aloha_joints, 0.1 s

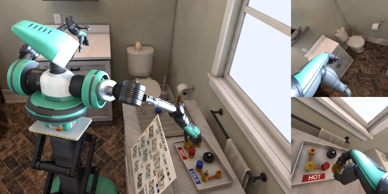R joints 56 139 -97 111 60 -40 90, 73 -719 958, 0 1 -100, -1 -100 -1, 27, tips 15 26 124, 24 69 125, 6 67 125, -10 43 56, -22 42 51. L joints 94 32 -55 104 62 -108 59, 489 83 1237, 0 0 -100, -100 0 0, 96, tips 15 12 123, 21 -106 124, 4 -106 125, -13 -107 122, -28 -104 102. Torso joints 308. Base. Camera -918 -646 1884, 81 16 -56, 22 -97 4
[1.640, 0.550, -0.967, 1.817, 1.084, -1.892, 1.022, 1.00, 0.015, 0.012, 0.123, 0.021, -0.106, 0.124, 0.004, -0.106, 0.125, -0.013, -0.107, 0.122, -0.028, -0.104, 0.102, 0.983, 2.430, -1.688, 1.932, 1.043, -0.692, 1.563, 0.28, 0.015, 0.026, 0.124, 0.024, 0.069, 0.125, 0.006, 0.067, 0.125, -0.010, 0.043, 0.056, -0.022, 0.042, 0.051, 0.308, 0.000, 0.000, 0.000]

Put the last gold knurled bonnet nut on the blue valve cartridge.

[1.639, 0.550, -0.968, 1.817, 1.084, -1.892, 1.022, 1.00, 0.015, 0.012, 0.123, 0.021, -0.106, 0.124, 0.004, -0.106, 0.125, -0.013, -0.107, 0.122, -0.028, -0.104, 0.102, 0.991, 2.404, -1.738, 1.784, 1.132, -0.697, 1.553, 0.13, 0.017, 0.042, 0.120, 0.023, 0.061, 0.124, 0.006, 0.060, 0.122, -0.010, 0.043, 0.056, -0.022, 0.042, 0.051, 0.308, 0.000, 0.000, 0.000]
